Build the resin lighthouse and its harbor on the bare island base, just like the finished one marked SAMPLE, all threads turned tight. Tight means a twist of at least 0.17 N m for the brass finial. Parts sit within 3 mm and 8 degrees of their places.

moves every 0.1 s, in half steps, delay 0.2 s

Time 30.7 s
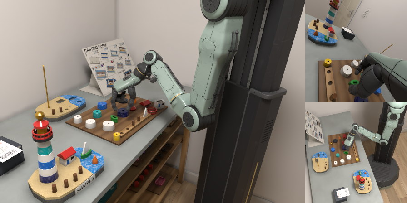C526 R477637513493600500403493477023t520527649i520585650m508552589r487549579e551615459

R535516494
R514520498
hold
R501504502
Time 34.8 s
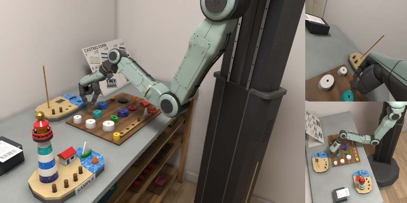C526 R431638525495600500401495510000t519541648i522567650m508554576r487551567e528608475

R416508524501518502500
R432512521502514504500t503515495r500501500
R450516517504512503500
R473522508
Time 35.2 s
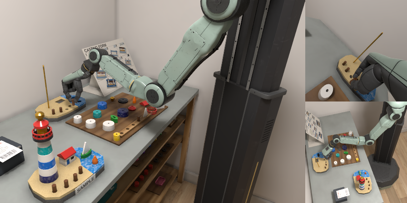C526 R411639531495600500403495524000t519541648i522567650m508554576r487551567e514601481

R492522502501502502500
R501516502
hold
hold
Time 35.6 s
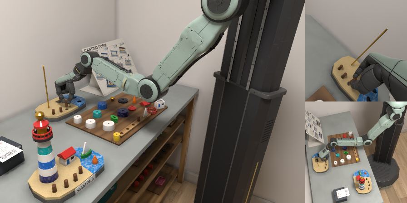C526 R404643533495600501404494529000t519541648i522567650m508554576r487552567e509598482

hold
R499506498
R499512498
R500514500502500499500
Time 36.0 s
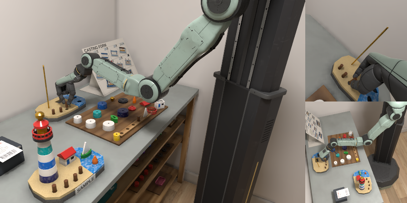C526 R404643534494600502405494529000t519541648i522567650m508554576r487552567e509598482

R500512500
R499512498
R500512500
R500508500
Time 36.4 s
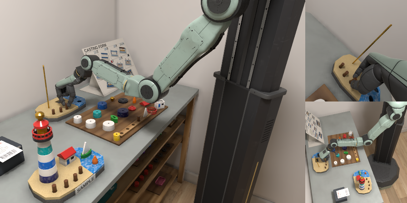C526 R404646534494600502404494529000t519541648i522567650m508554576r487552567e509598482

hold
hold
Rt503511497i502489496
R502500499t501504499i501496499
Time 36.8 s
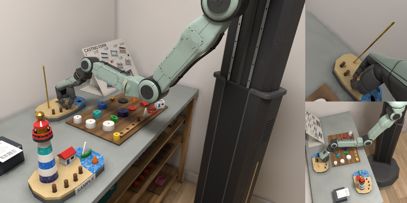C526 R403648533494600502404494529000t519541648i522567650m508554576r487552567e509598482

Rt500499500i500501500
R500500500
Rt500499500i500501500
hold
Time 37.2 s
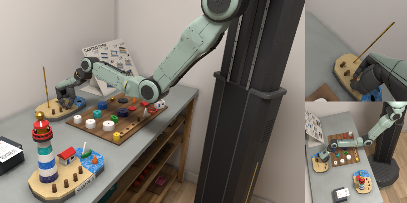C526 R404648533494600502404494529003t520540648i522569650m508554576r487552567e510598482

R500500500t500497500i500503500
R500496500t500493500i499509499m500499503r500499503
R504480498t500490500i498512499m500500505r500499506
R508466498t500489500i498512500m500497507r500499506
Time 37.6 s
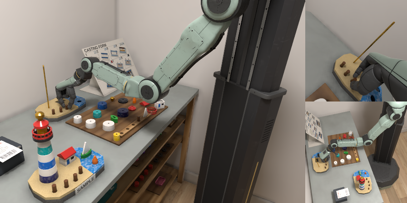C526 R404648533494600502404494529008t520536648i522573650m508553576r487551568e509598482

R525466497500498500500t500493500m500499508r500499507
R546474494500494500500t500497500i499504500m500501505r500499506
R569484492500492500500m500501505r500498505
R587488487498490501500t500501500
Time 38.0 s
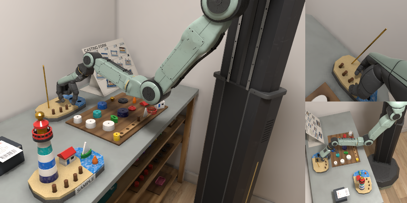C526 R407642533494600503404493528023t519527648i520584650m508551585r487550576e511599481

R598492487497490499500t500501500m500500503
R601494485499488498500
R601496485499488498500
R602498487499488498500m500500501
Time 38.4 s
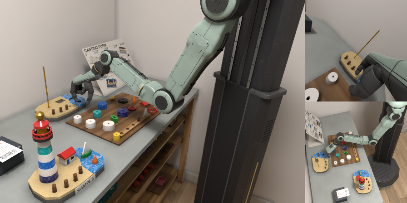C526 R427639530493600502402493521023t519527648i520586650m508552588r487548580e524606477

R604498486499488498500
R603496484498488496500
R601498485498488496500
R602498487497488499500
